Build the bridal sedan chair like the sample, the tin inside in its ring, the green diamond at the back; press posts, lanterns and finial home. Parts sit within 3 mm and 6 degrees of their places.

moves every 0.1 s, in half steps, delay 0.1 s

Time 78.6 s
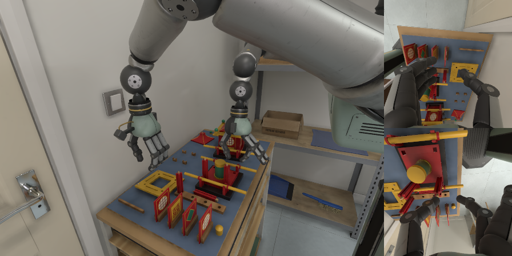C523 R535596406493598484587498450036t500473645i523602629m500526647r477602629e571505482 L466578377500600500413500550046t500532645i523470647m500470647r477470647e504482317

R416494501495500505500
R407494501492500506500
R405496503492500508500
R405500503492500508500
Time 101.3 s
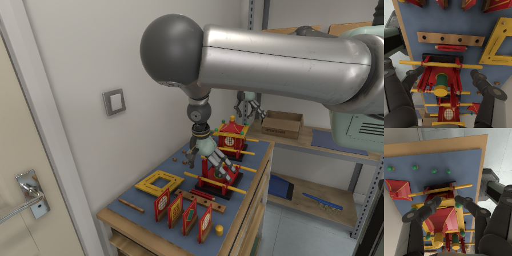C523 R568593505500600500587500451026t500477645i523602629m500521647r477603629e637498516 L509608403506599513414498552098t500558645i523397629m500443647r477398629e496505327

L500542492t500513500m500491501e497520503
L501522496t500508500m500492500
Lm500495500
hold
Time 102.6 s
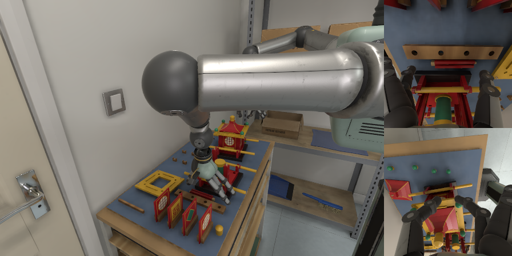C523 R568593505500600500587500451026t500477645i523602629m500521647r477603629e637498516 L509626400505599514416496555126t500576645i523397629m500426647r477398629e495516328

L501524496
L500516498
hold
hold
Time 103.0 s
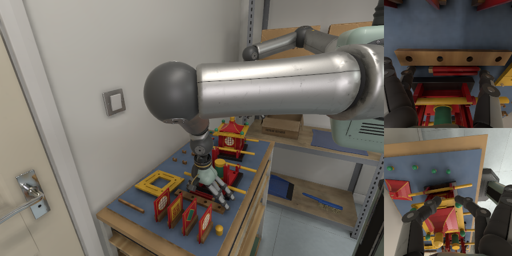C523 R568593505500600500587500451026t500477645i523602629m500521647r477603629e637498516 L509633400505599514416496555126t500576645i523397629m500426647r477398629e495519329

Lt500499500
Lt500496500m500504500
Lt500495500m500505500
hold
Lt500497499m500504499
Lt500497500m500504500
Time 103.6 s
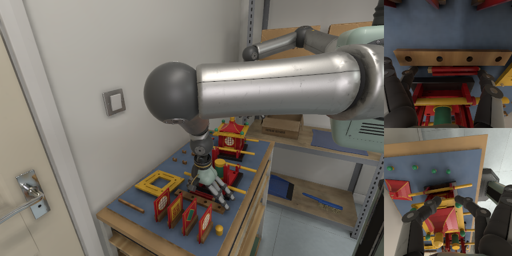C523 R568593505500600500587500451026t500477645i523602629m500521647r477603629e637498516 L509633401504599514416496555122t500571646i523397629m500432647r477398629e495519329

Lt500497500m500505500
Lt500497500m500505500
Lt500497500m500505500
Lt500497499m500505500
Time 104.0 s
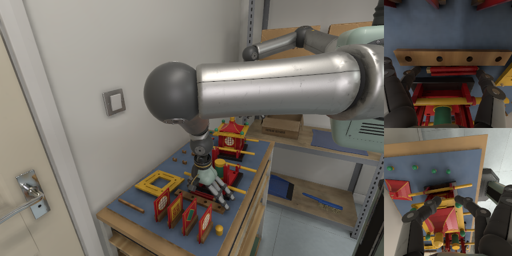C523 R568593505500600500587500451026t500477645i523602629m500521647r477603629e637498516 L509633400504599514416496555112t500567645i523397629m500438647r477398629e495519329

Lt500497499m500505500
Lt500497500m500505500
Lt500496500m500505500
Lt500496500m500505500
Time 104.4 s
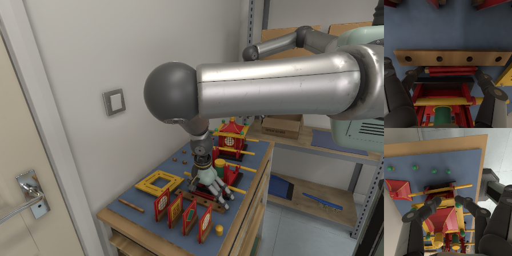C523 R568593505500600500587500451026t500477645i523602629m500521647r477603629e637498516 L509633400504599514416496555103t500564645i523397629m500443647r477398629e495519329

Lt500495500m500505500
Lt500499500m500502500
Lt500496501i500502502m500508501r500501501
Lt500493502i500506505m500513501r500503503
Lt500491502m500515501r500506505
Lt500489501i500506505m500516500r500506505
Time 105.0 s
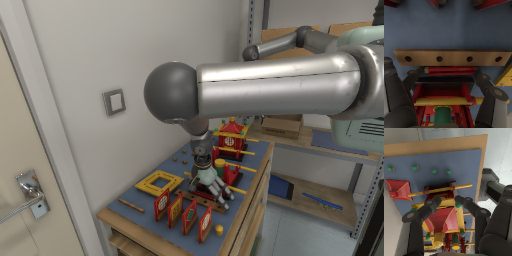C523 R568593505500600500587500451026t500477645i523602629m500521647r477603629e637498516 L509633400504599514416496555098t500562645i523399631m500447647r477399630e495519329

Lt500489501i500506505r500506505
Lt500489501i500506505r500506505
Li500506505r500507505
Li500507505r500507504
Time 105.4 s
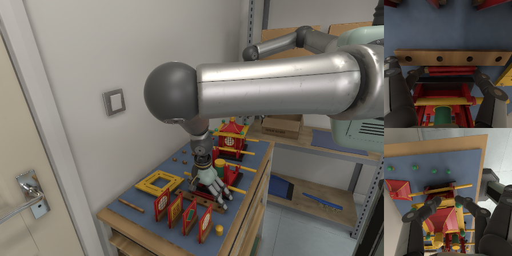C523 R568593505500600500587500451026t500477645i523602629m500521647r477603629e637498516 L509633400505599514416496555097t500561645i523404635m500447647r477405636e495519329

L500500498502502500500r500507504
Lr500507504
L500500500502500500500r500507504
Lr500507504
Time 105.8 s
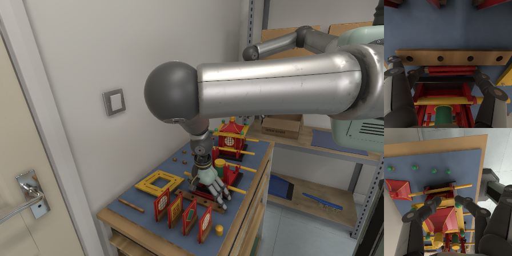C523 R569593505500600500587500451026t500477645i523602629m500521647r477603629e637498516 L509632400505599514417497555097t500561645i523406637m500447647r477414641e495519329

hold
Lr500504502
hold
hold
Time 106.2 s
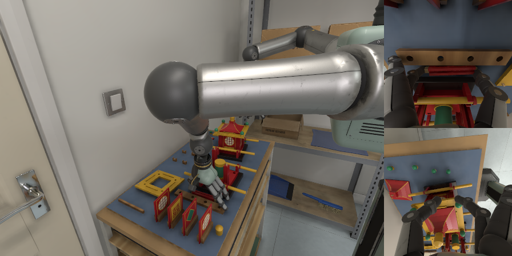C523 R568593505500600500587500451026t500477645i523602629m500521647r477603629e637498516 L509632400505599514417497555097t500561645i523407637m500447647r477422645e495519329

L498498500
L498494500
L500490500
L500488498
L500488498
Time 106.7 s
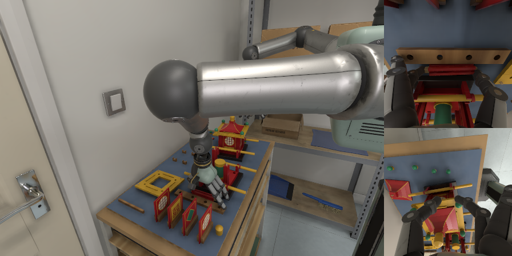C523 R568593505500600500587500451026t500477645i523602629m500521647r477603629e637498516 L509631401505599514417496555097t500561645i523411640m500447647r477422645e495518329

L502486498
hold
hold
L500498498
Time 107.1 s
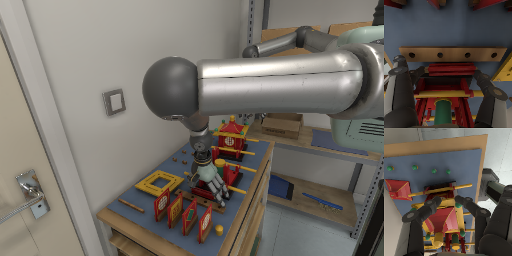C523 R568593505500600500587500451026t500477645i523602629m500521647r477603629e637498516 L509629401505599515417496555097t500561645i523413641m500447647r477422645e495517328

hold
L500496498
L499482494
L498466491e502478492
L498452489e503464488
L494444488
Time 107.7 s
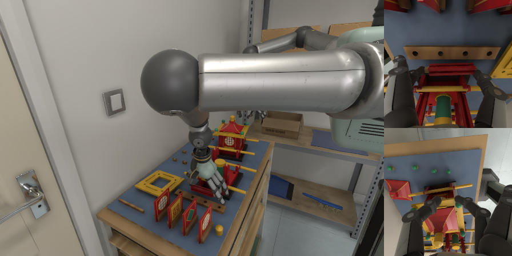C523 R568593505500600500587500451026t500477645i523602629m500521647r477603629e637498516 L508624400505599515417496555097t500561645i523413641m500447647r477422645e495515326

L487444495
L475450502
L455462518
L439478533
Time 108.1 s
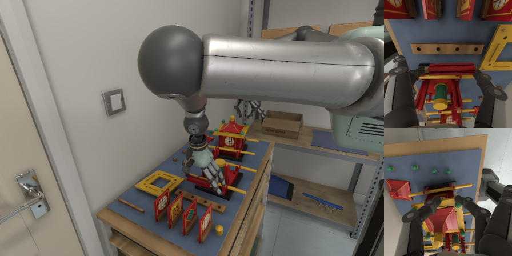C523 R569593505500600500587500451026t500477645i523602629m500521647r477603629e637498516 L504613400505599515417496555097t500561645i523413641m500447647r477422645e496507323

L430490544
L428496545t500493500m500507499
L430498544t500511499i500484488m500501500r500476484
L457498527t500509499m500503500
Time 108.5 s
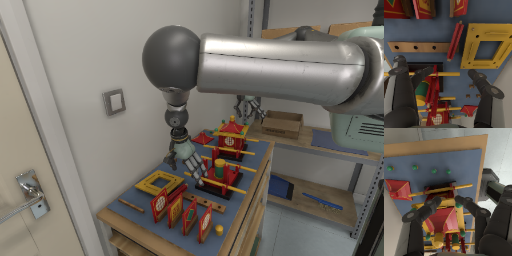C523 R568593505500600500587500451026t500477645i523602629m500521647r477603629e637498516 L488611409505599514417496555070t500551646i523413641m500464646r477421645e496507331

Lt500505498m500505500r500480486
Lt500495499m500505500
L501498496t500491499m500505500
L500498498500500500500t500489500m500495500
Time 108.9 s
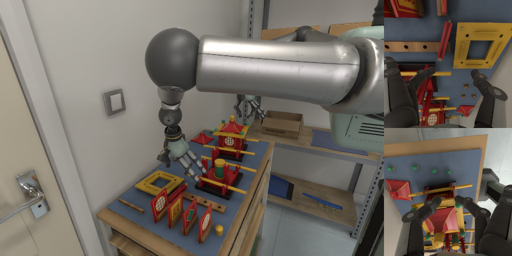C523 R569593505500600500587500451026t500477645i523602629m500521647r477603629e637498516 L485611412505599514417496555071t500556645i523399631m500468646r477398629e496507335

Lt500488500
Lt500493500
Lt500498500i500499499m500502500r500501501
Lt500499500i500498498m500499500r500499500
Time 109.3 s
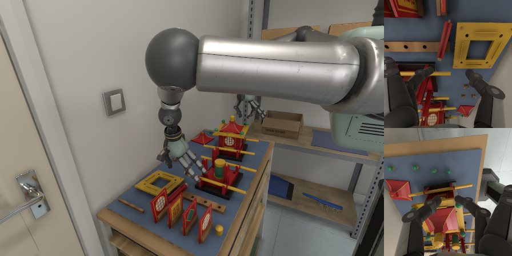C523 R568593505500600500587500451026t500477645i523602629m500521647r477603629e637498516 L485611412505599514417496555064t500546645i523399631m500464647r477398629e496507335

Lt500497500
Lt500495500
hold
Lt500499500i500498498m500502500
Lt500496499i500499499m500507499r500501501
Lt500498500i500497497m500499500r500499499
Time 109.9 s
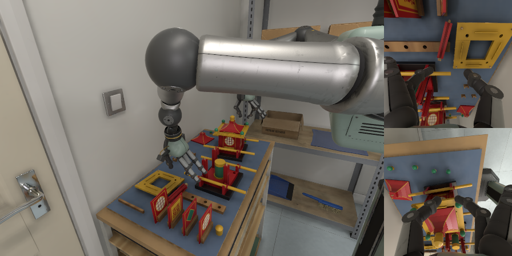C523 R568593505500600500587500451026t500477645i523602629m500521647r477603629e637498516 L485611412505599514417496555061t500542645i523400631m500463646r477398630e496507335

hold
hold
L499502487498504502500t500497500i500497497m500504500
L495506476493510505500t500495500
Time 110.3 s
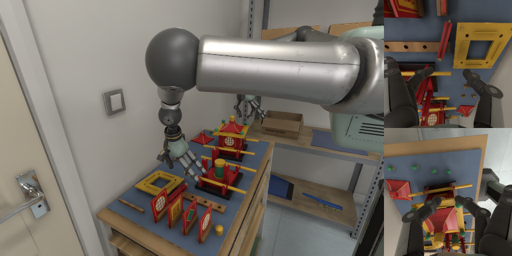C523 R568593505500600500587500451026t500477645i523602629m500521647r477603629e637498516 L485611412505599514417496555060t500540645i523400632m500463646r477399630e496507335

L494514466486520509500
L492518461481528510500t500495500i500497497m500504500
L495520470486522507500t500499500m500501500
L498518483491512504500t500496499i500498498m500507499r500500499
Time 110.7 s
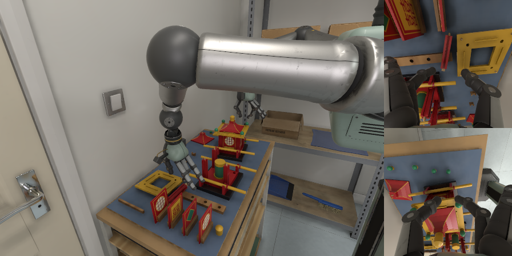C523 R568593505500600500587500451026t500477645i523602629m500521647r477603629e637498516 L483614405501600504425498567050t500536645i523401632m500468646r477399630e496506338

L500512492t500499500i500497497m500501500r500499499
Lt500498500m500502500
Li500497498m500498500
Lm500498500r500496496
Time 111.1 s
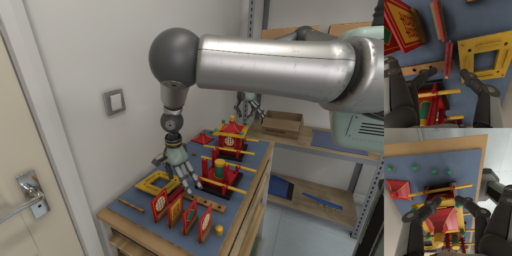C523 R568593505500600500587500451026t500477645i523602629m500521647r477603629e637498516 L483617403500600500429500571045t500534645i523402633m500471646r477400632e496507340

L500500498t500499500i500496496m500501500r500497498
L500510498t500496500m500504500
L502522498500500502500t500492500i500498498
L502532498t500495500m500504500
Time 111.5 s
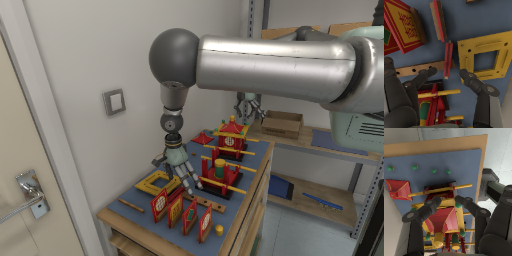C523 R568593505500600500587500451026t500477645i523602629m500521647r477603629e637498516 L482618403499600500429499570043t500532645i523398630m500471646r477399630e496507340

L500536498t500495500m500504500
L500534498t500495500m500504500
L503530497m500504500
L503524497i500501501m500503499r500501501
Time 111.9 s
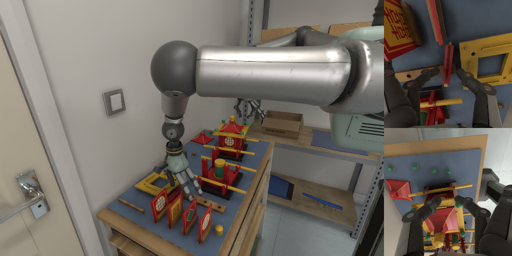C523 R568593505500600500587500451026t500477645i523602629m500521647r477603629e637498516 L482625403499600500429499570033t500526645i523397629m500476646r477398629e496512342

L500520498t500499500i500500501m500500501r500499500
L500510498500502502500t500499500m500501500
L500502498t500496499i500502502m500505499r500502502
L502498498500500500500t500499500i500501500m500501500r500501500
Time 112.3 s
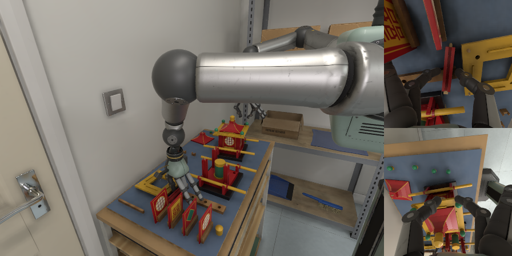C523 R568593505500600500587500451026t500477645i523602629m500521647r477603629e637498516 L483630403498600500429499571028t500523645i523397629m500478646r477397629e496515343

Lt500497499m500505499r500501500
Lt500500501i500498498m500499501r500498498
Lt500496501m500503501r500497497
Lm500503501
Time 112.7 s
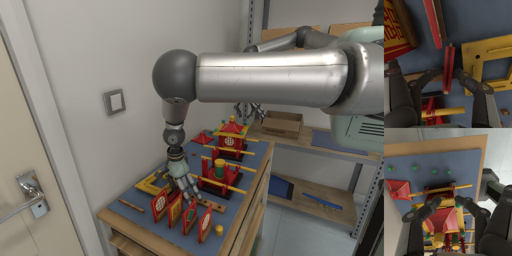C523 R568593505500600500587500451026t500477645i523602629m500521647r477603629e637498516 L483630403498600500429499571022t500521644i523401633m500482646r477401633e496515343

Lt500495500m500504500
Lt500494500m500505500
Lt500497500m500502500
Lt500491496i500499499m500514494r500497498
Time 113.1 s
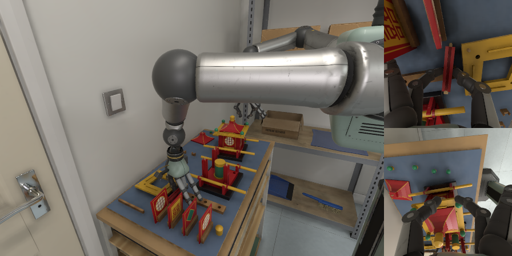C523 R568593505500600500587500451026t500477645i523602629m500521647r477603629e637498516 L483630403498600500429499571016t500517645i523400631m500484647r477401633e496515343

Lt500482491i500502501m500528485r500501500
Lt500475486i500505504m500537477r500504503
Lt500476487i500506505m500536478r500506505
Li500505503m500537478r500506505
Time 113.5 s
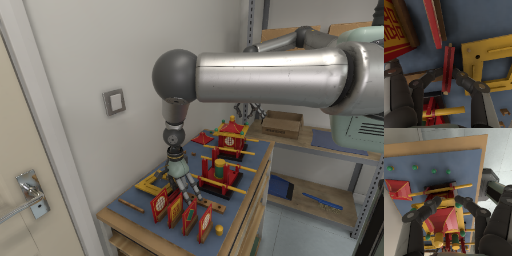C523 R568593505500600500587500451026t500477645i523602629m500521647r477603629e637498516 L483630403498600500429499571012t500515644i523404635m500486646r477403633e496515343

Lt500477488i500503502r500507505
Li500502502
Li500506503r500504503
Li500504502r500505503
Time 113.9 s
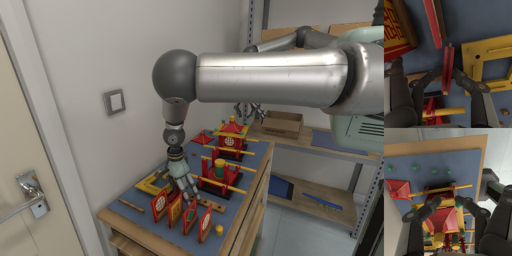C523 R568593505500600500587500451026t500477645i523602629m500521647r477603629e637498516 L483630403498600500429499571011t500514644i523409639m500485646r477410639e496515343

Li500501500r500504502
Lr500501501
L500496498r500502501
L500482498
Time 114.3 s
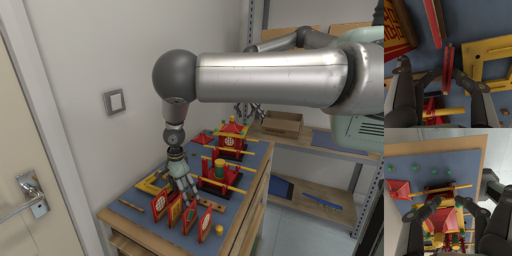C523 R568593505500600500587500451026t500477645i523602629m500521647r477603629e637498516 L483630403498600500429499571011t500514644i523417644m500485646r477413641e496515343

L500466500r500501500
L492448508500494500500r500501501
L481438518500486498500r500502501e505468513
L474448531501468496500e507482530
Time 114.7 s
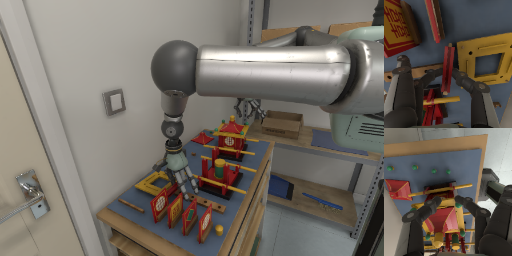C523 R568593505500600500587500451026t500477645i523602629m500521647r477603629e637498516 L482623404498600500428499570011t500514644i523417644m500485646r477415642e496511342

L470464540501448494500r500499499e507504541
L474476541502438492500r500500499e508516545
L478482540500436492500r500501500
L485486538500436492500r500503501
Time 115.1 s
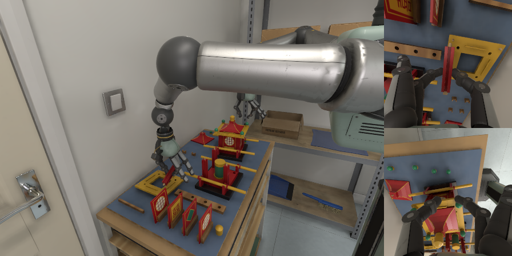C523 R568593505500600500587500451026t500477645i523602629m500521647r477603629e637498516 L475614414504600501407503536011t500514644i523417644m500485646r477417643e498510349

L489488539499436494500r500505502
L495492540497436493500
L498494543498436491500
L505498542496438491500
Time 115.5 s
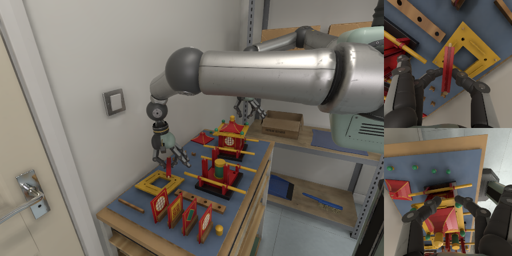C523 R568593505500600500587500451026t500477645i523602629m500521647r477603629e637498516 L473612423509600502401510488011t500514644i523417644m500485646r477422645e500514359

L509500539496436491500e525516559
L516502539494436492500e529512560
L519504535494438492500e529514552
L528508531492438490500e526518549
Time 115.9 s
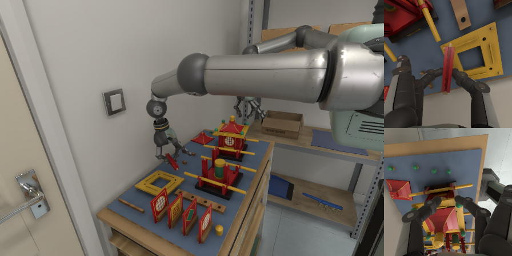C523 R568593505500600500587500451026t500477645i523602629m500521647r477603629e637498516 L475613433515599503419514442011t500514644i523417644m500485646r477422645e505518370

L528506529492438490500e527516541
L531512526492438490500e523522536
L534516522490438490500e522520530
L537518519490438490500e517520524
